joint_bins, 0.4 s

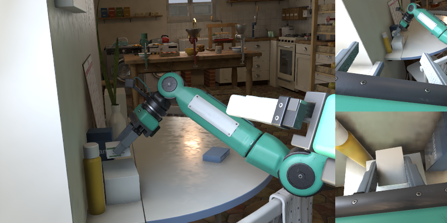R joints 29 11 34 91 22 -83 143, 685 -535 914, 74 5 -68, 7 -100 0, 44. L joints 22 25 -21 127 79 -53 130, 505 30 1113, 31 -95 -7, -88 -25 -41, 110. Torso joints 659. Camera 676 389 1222, -13 -96 -23, -99 15 -5

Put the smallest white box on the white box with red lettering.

125 126 129 125 129 135 124 97 128 128 128 128 128 128 128 255 128
